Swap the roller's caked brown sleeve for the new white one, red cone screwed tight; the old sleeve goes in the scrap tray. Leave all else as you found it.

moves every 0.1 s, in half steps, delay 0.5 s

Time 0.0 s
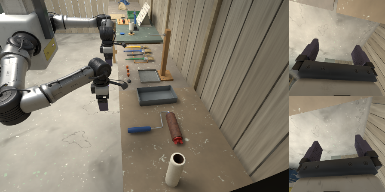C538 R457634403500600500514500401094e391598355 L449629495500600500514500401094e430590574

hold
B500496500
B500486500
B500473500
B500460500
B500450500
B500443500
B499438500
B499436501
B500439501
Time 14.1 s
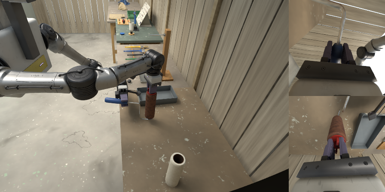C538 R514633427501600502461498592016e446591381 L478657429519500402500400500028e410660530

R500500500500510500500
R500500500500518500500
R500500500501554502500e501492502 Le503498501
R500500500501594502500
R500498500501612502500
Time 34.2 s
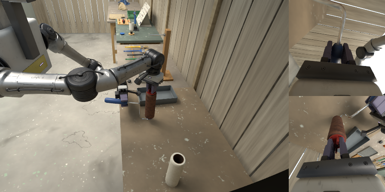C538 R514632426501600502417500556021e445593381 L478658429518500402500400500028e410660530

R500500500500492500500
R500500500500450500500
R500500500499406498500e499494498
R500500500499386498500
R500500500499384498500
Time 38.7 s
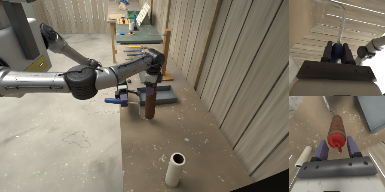C538 R514632427500600502553498585054e446590381 L477658429518500402500400500028e410660530

R500500500501616502500
R500500500501618502500
R500502500502616504500
R500500500500616504500e500498504
R500500500499618503500
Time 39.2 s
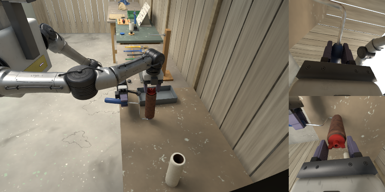C538 R514631427501600502600499494054e446590380 L477658429518500402500400500028e410660530

R500498500501616502500
R500500500501616502500
R500500500501616502500e503498501
R501500502501618502500
R500500500501616502500
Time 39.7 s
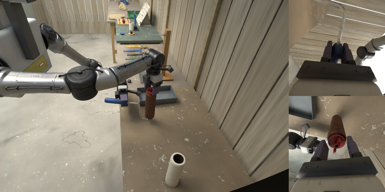C538 R514632427500600502541501409054e446591381 L477658429518500402500400500028e410660531

R500502500501616502500
R500500500501616502500e504500503
R500500500501618502500
R500498500501618502500
R500500500502616504500
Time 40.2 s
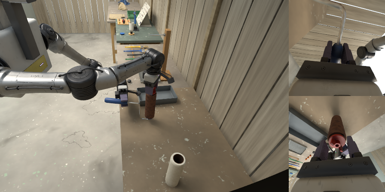C538 R514631427501600502438502421054e446591381 L477658429518500402500400500028e410660530

R500500500502608504500e501498502
R500500500499568503500
R502500499500526500500
hold
hold
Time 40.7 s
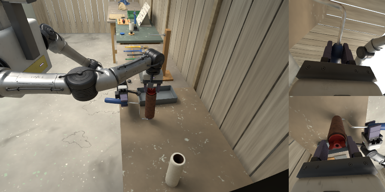C538 R514631427501600502402500518054e445593381 L477658429518500402500400500028e410660530

R500498500500500500460
R500498500500500500460
R500500500500500500460
hold
R500500500500500500460
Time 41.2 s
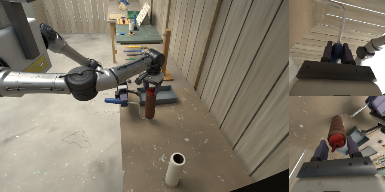C538 R514632427501600502417499556054e445592381 L477658429518500402500400500028e410660530

R500500500500500500460
hold
hold
hold
hold
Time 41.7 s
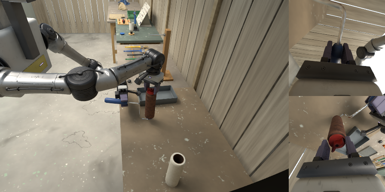C538 R514632427500600502417499556037e445592381 L478658429518500402500400500028e410660530

R500500500500490500500
R500500500499450498500
R500500500499408498500
R500500500499388498500
R500500500499384498500
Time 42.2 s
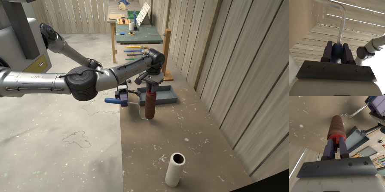C538 R514631427500600502417499556016e445592381 L477658429518500402500400500028e410660530

R500500500499382498500e500492500
R502500499499382498500
R502500499499382498500
R500500500499382498500
R500500500499382498500
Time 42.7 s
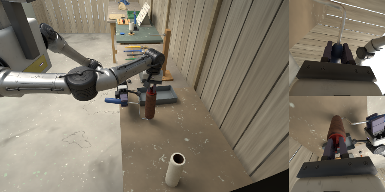C538 R514631427501600502400501492016e445592381 L478658429518500402500400500028e410659530

R502500499500382500500e499492503
R502500499500382500500
R502500499499382498500
R500500500499382498500
R500500500499382498500
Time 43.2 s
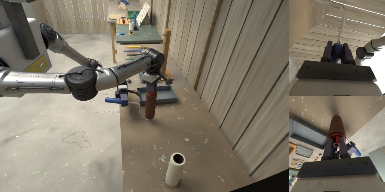C538 R514631427501600502461502408016e446592380 L478657429519499402501400501028e410660530

R500500500499382498500e501494502
R500500500499382498500
R500500500499382498500
R500500500497382499500
R500500500497382499500e501494506
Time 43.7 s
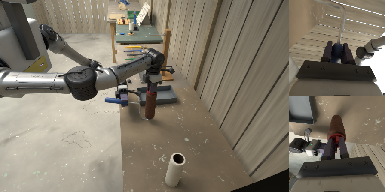C538 R514631427501600502565501424016e446591380 L478657429519499402501400501028e410660530

R500500500497384499500
R500500500497382499500
R498500501497382499500
R497500499497382499500e500494500
R499500498499382498500
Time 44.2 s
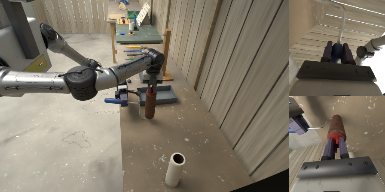C538 R514631427501600502597498522016e446590380 L477658429519499402500400501028e409660530

R499500498497382499500
R500500500497390499500
R498500501497430499500
R499500498498474501500
hold
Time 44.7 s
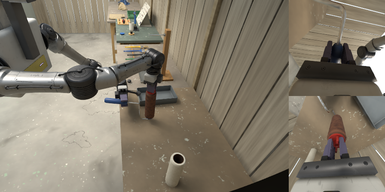C538 R514631427501600502525497597016e446590380 L477658429518499402500400501028e409660530

R499500498
R497500499498500501538
R497500499498504501500
R499500498498506501500
R499500498499508503500
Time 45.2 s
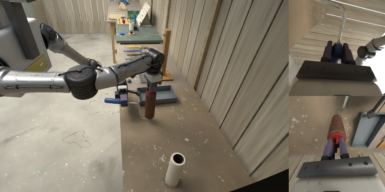C538 R514631427501600503462498593016e446590380 L477658429518500402500400500028e410660530

R500500500499516503500
R501500502499554503500e499494503
R501500502499594503500
R500498500500612500500
R500500500501614502500
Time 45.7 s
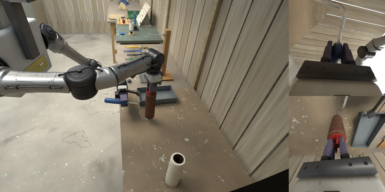C538 R514631426501600502465498594026e446590380 L477658429518500402500400500028e410660530

R500500500501616502500e502500499
R500500500499616503500
R500498500499618503500
R500500500501616502500e502498499
R500500500501616502500
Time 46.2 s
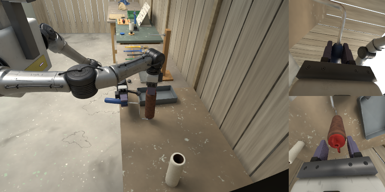C538 R514631427501600502534498594054e446590380 L477658429518500402500400500028e410660530

R502500499501616502500
R500500500501618502500
R498500501501616502500e500498500 Le502500499
R500500500501616502500
R502500499502616504500
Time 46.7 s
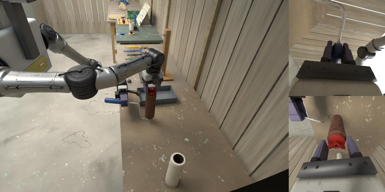C538 R514631427501600502599499515054e446590381 L477658429518500402500400500028e410660530

R500500500502616504500
R500500500501616502500
R500500500499616503500e501496502
R500500500499618503500
R501498502501618502500
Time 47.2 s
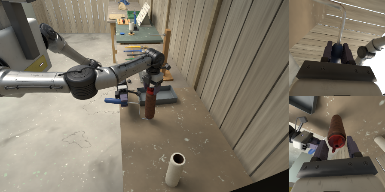C538 R514631427501600502559501419054e446591381 L477658429518500402500400500028e410660530

R501500502501616502500
R500502500501616502500
R500500500501616502500e502496499
R499500498501618502500
R500498500501616502500
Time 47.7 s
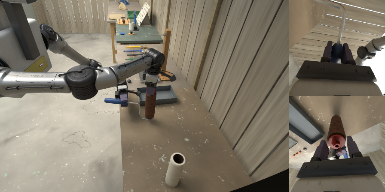C538 R514631427500600502456502410054e446591381 L477658429518500402500400500028e410660530

R500502500501616502500
R500500500501610502500
R500500500501570502500
hold
hold
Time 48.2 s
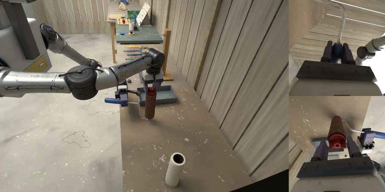C538 R514631426501600502400501497054e445592381 L477658429518500402500400500028e410660530

hold
R500500500500500500460
R500500500500500500460
R500500500500500500460
hold
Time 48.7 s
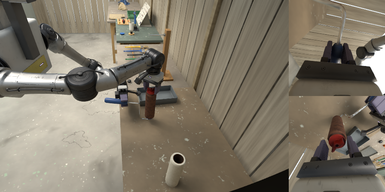C538 R514631427501600502418499557054e445593381 L477658429518500402500400500028e410660530

hold
R500500500500500500460
R500500500500500500462
hold
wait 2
R500500500500476500500
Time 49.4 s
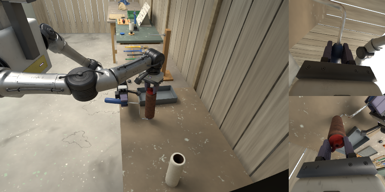C538 R514631427501600502418499557031e445593381 L478658429518500402500400500028e410660530

R500500500499434498500e503492501
R500500500499406498500
R500500500499396498500
R500500500499394498500
R500500500499394498500
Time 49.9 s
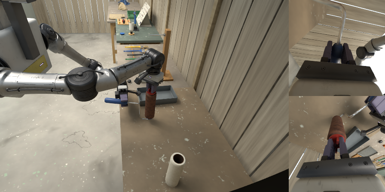C538 R514631427500600502414499551016e445593381 L477658429518500402500400500028e410660530

R500500500499394498500e500492500 Le500500500
R500500500500394500500
R500500500500394500500
R500500500499394498500
R500500500499394498500
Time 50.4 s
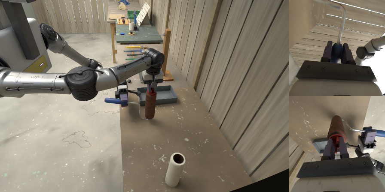C538 R514631427501600502408502461016e445592381 L478658429518500402500400500028e410660530

R502500499500394500500e500492504
R502500499500394500500
R500500500499394498500
R498498501499418498500
R500496500499460498500
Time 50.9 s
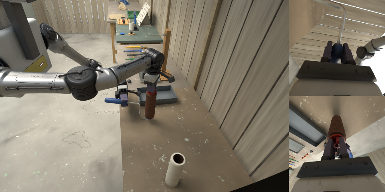C538 R514631427501600502482502402016e446591380 L478657429519500402500400501028e410660530

R502494499500490500500
R502494499
hold
R501498502
hold
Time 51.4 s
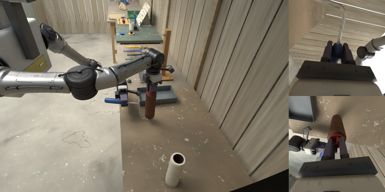C538 R514631427501600502555501416016e446590380 L478658429519499402500400501028e409660530

hold
hold
R500478500
R500458496
R494458476497502499500
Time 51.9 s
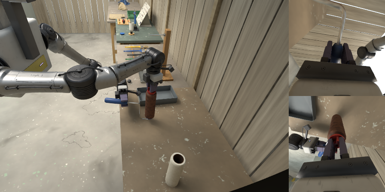C538 R514630427500600502555502417016e446590381 L478658429518499402500400501028e409660530

R484472452496504500500
R472492420498512501500e494496399
R465508399498518501500
R461520387500522500500
R462530393501524502500
R471560418501526502500
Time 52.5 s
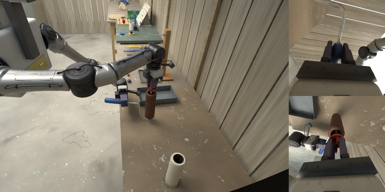C538 R513623423501600501554500416016e445587375 L478658429518500402500400500028e410660530

R483590450499526503500
R491612478499524503500e486554478
R497618495500522500500e494552497
R500620500500522500500
R500620500500522500500
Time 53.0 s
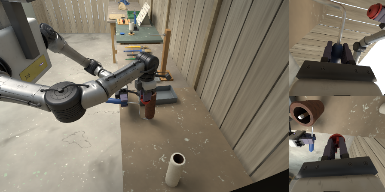C538 R504627397501600500538500407016e439592345 L477658429518500402500400500028e410660530

R500614500500518500500
R500604500500512500500
R500580500
R500556500501502497500
R502538499
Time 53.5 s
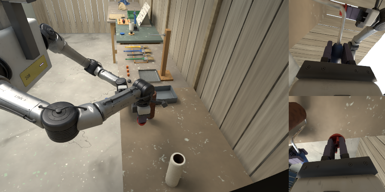C538 R502658392500600500517500401016e437608344 L477658429518500402500400500028e410660530

R500530500500500500500
R501516502
hold
hold
hold
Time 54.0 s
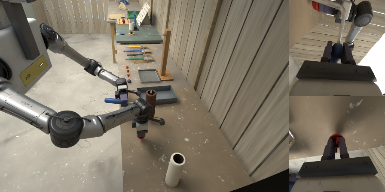C538 R502680392500600500509500400016e435619347 L477658429518500402500400500028e410660530

R500500500500500500540
R500500500500500500540
R500500500500500500540
R500500500500500500540
R500500500500500500540
R500500500500500500540
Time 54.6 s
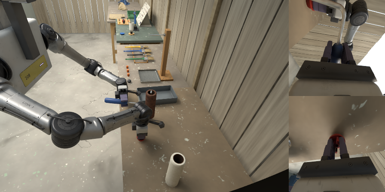C538 R502683393500600500509500400016e435620348 L477658429518500402500400500028e410660530

R500500500500500500535e502492499
hold
hold
hold
R500496500
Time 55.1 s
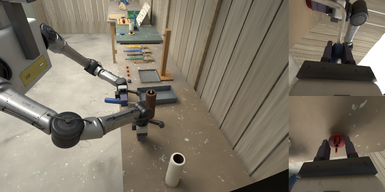C538 R502683393500600500509500400052e435620348 L477658429518500402500400500028e410660530

R500480500
R500458500
R501434502506494495500
R501418506515488490500
R498424514526478482500
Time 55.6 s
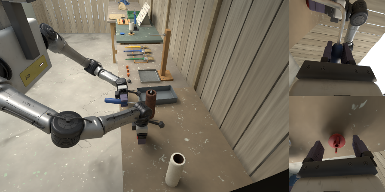C538 R502683393500600500509500400082e436619348 L477658429518500402500400500028e410660530

R498438522535470472500
R497448524540466465500
R497448524541466463500e462508441
R497446524538468460500
R497444524536470456500
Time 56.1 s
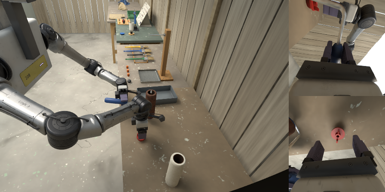C538 R502668394505600508516507401082e434613340 L477658429518500402500400500028e410660530

R497446524537470454500
R500448525534472453500
R506460529532476449500
R510476533531480448500
R516496539531482448500
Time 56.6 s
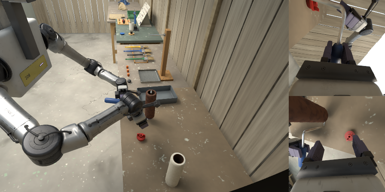C538 R501653400529584546550527418082e424616325 L478658429518500402500400500028e410660530

R522506543531486448500
R528512544527490452500
R528512544522494461500
R530512549513498477500
R532512553504500491500
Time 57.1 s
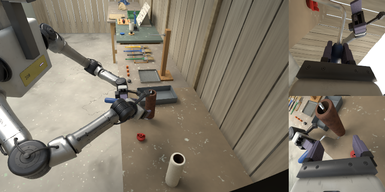C538 R502642408546547575579518441082e417628323 L478658429518500402500400500028e410660530

R532508553
R529508550e528498549
R523506540e524494537
R517506527500500500500e515496528
R509504513
